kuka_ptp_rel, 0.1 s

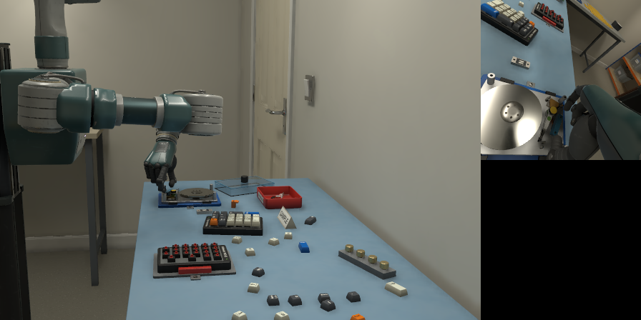R joints 86 -10 -98 95 -75 114 40, 315 116 878, 4 -2 -100, -35 -94 0, 29, tips 16 17 107, 16 77 108, 6 45 64, -10 42 57, -22 41 52. Torso joints 641. Base. Camera 297 -1285 1246, 15 97 -20, 99 -15 1

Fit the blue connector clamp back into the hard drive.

GRIP(28.8)
SET_index({index_x 0.5, index_y -1.1, index_z 0.0})
SET_middle({middle_x 0.0, middle_y -0.1, middle_z 3.1})
SET_ring({ring_x 0.1, ring_y -0.7, ring_z 4.6})
SET_little({little_x -0.2, little_y -0.6, little_z 1.5})
